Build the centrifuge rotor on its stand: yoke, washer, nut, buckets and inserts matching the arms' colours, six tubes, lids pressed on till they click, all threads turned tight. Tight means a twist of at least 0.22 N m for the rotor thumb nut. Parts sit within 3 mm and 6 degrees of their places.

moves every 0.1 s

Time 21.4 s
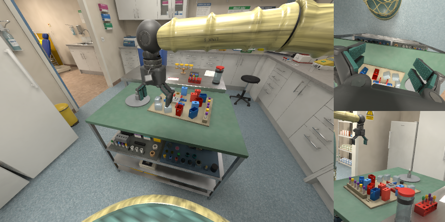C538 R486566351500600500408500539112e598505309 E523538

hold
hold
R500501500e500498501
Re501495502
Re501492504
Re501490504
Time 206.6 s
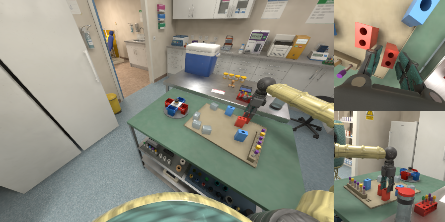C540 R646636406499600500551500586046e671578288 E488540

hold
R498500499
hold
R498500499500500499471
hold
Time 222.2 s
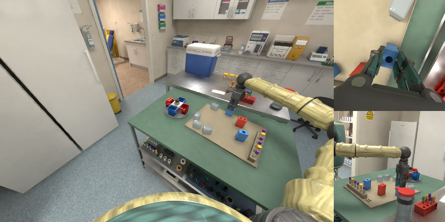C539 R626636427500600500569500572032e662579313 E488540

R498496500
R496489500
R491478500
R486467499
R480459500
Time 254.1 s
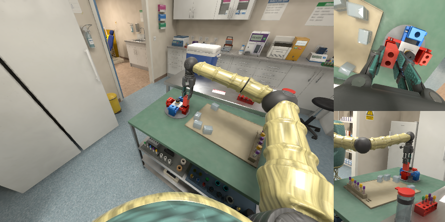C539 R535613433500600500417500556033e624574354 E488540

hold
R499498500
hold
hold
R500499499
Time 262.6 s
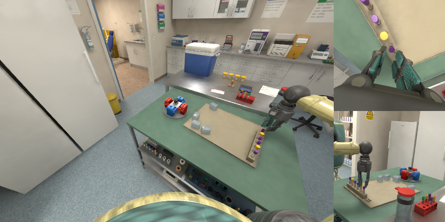C540 R652631368500600501495499600026e676581250 E488540

hold
hold
R496499500
R495500500
hold
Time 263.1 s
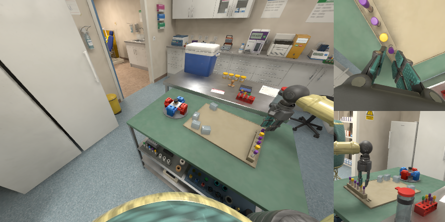C540 R651630368500600501494499600026e676581251 E488540

hold
hold
hold
R499507501
R499514501
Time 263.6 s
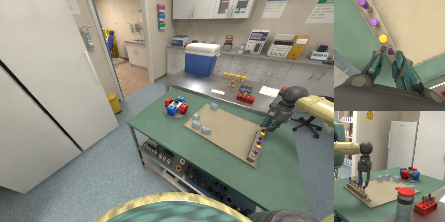C540 R652632368500600500494500600026e677581251 E488540

R499516501
R500514500
R500508500
R500503500
hold
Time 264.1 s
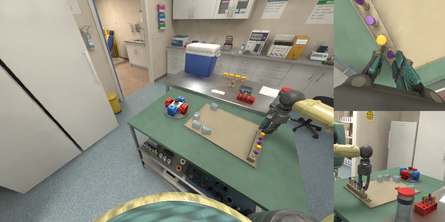C539 R653636369500600500495500600026e678581251 E488540

hold
hold
hold
R500500500
R501501500
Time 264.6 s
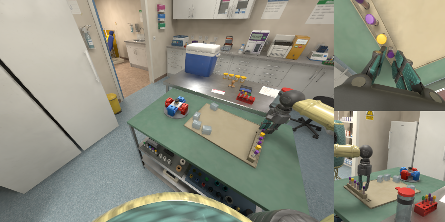C539 R653637369500600500495500600026e678581251 E488540

hold
hold
hold
hold
R498499499
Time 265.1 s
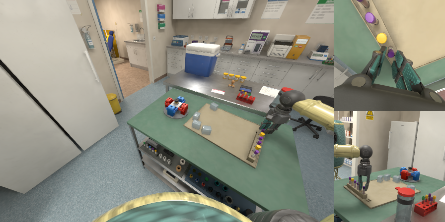C540 R653637368500600500495500600026e678581251 E488540

R498498499499500500484
hold
hold
hold
R498499499
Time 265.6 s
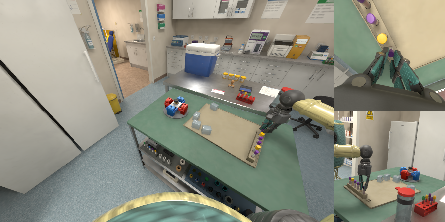C540 R652636368500600500495500600015e677581251 E488540

R499494499500500500494
R499486500500500500504
R498473501
R496463501500500500500
R492458503
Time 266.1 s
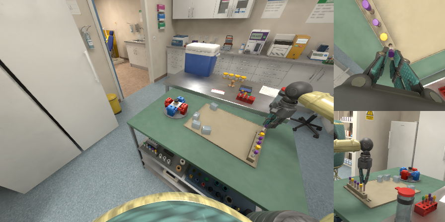C540 R652623368500600500495500600015e677581252 E488540

R488457506
R483460509
R479466511500501500500
R473478514
R469489516
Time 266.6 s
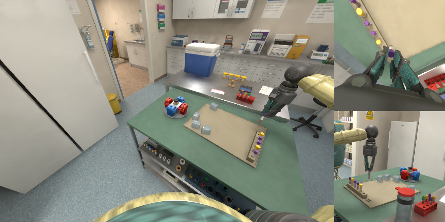C540 R641606374500600500495500600015e676580263 E488540

R464497519
R461500522500501500500
R456501524
R453501526500501500500
R451501527500501500500
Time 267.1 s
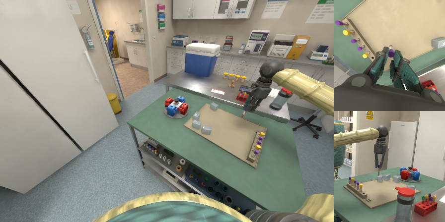C540 R620606386501600499497501600015e673576282 E488540

R451501527
R452501527501501501500e487497537
R453501527501502501500
R453502527
R454501527
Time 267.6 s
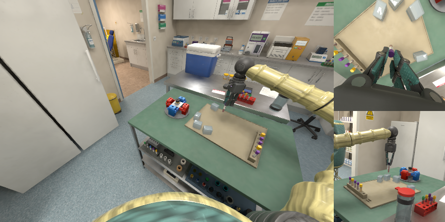C539 R596605402500600500499500600015e667572305 E488540

R454502527500501500500
R454502527
R452501527501501501500e473499540
R450499526501501501500
R449499525501501500500
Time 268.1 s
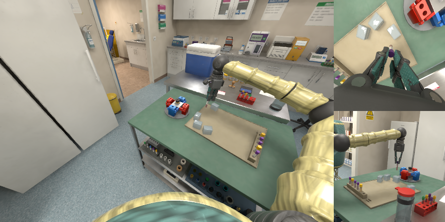C539 R571606416500600499501501600015e653570328 E488540

R450498526501501500500
R451499527501502500500
R451500527
R450500526501501500500e461500534
R450500526
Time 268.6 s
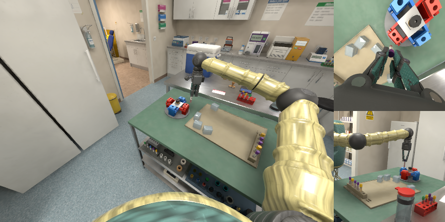C539 R544606431500600499504501600015e632568348 E488540

R451500526501501500500
R452499526
R454499525501501500500
R457500523501501500500
R462499520501501500500
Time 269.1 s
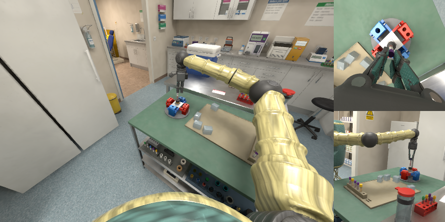C539 R520606444500600499506501600015e609566362 E488540

R467499517e467501515
R473499515
R477500513501501500500
R482501510
R485504507
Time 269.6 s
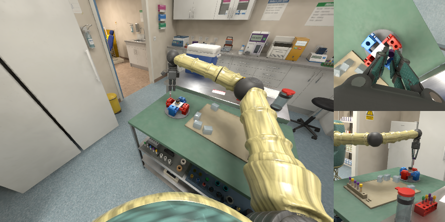C539 R507606451500600500507500600015e594565369 E488540

R491506504
R495507502
R499507501
R500506500
hold
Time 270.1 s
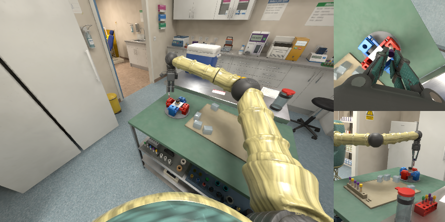C539 R505610452500600500507500600015e591567370 E488540

R499501499
hold
hold
hold
hold
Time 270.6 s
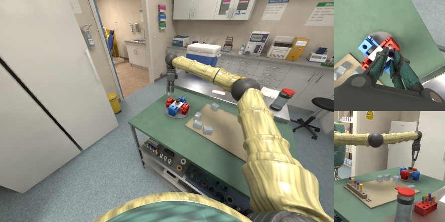C539 R505610452500600500507500600015e591567370 E488540

R501499500
hold
hold
hold
hold
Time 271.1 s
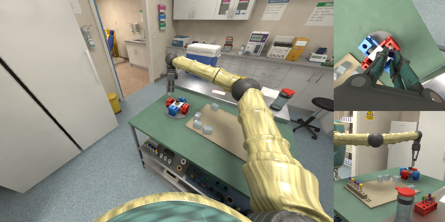C539 R505610452500600500507500600015e591567369 E488540

hold
hold
hold
hold
hold
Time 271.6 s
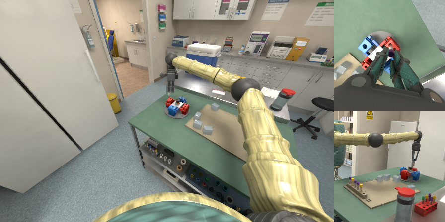C539 R505610452500600500507500600015e591567369 E488540

R500506499498500500500
R500512500497500500500
R500516501
R500515500
R500516499
